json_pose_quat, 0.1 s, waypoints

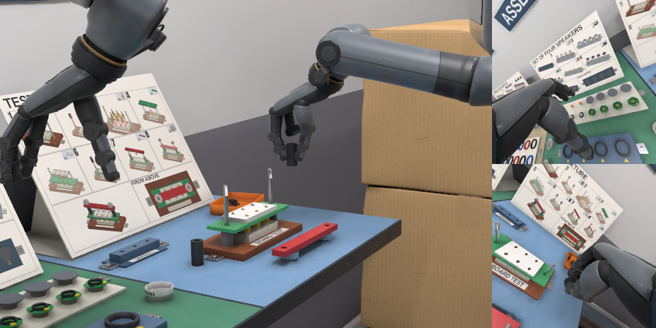R 410 -559 138, 0 0 -100, 94 -34 1, 11, tips 17 31 123, 25 59 124, 6 59 124, -13 41 58. L 605 -30 217, 0 0 -100, -100 1 0, 96, tips 17 13 122, 29 -106 123, 6 -107 125, -18 -107 121. Camera 181 862 419, 21 -96 -20, -98 -21 -3
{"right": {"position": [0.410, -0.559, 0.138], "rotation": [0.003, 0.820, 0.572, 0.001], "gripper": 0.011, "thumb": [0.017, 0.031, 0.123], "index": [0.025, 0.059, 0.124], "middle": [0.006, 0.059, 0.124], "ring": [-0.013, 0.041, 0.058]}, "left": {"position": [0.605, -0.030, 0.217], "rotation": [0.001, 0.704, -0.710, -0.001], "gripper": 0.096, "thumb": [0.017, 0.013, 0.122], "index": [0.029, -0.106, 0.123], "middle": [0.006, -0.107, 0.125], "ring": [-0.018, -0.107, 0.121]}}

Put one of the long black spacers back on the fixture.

{"right": {"position": [0.426, -0.535, 0.148], "rotation": [0.002, 0.818, 0.575, 0.000], "gripper": 0.000, "thumb": [0.018, 0.043, 0.119], "index": [0.025, 0.055, 0.123], "middle": [0.006, 0.052, 0.121]}, "left": {"position": [0.606, -0.030, 0.216], "rotation": [0.000, 0.707, -0.708, 0.000]}}
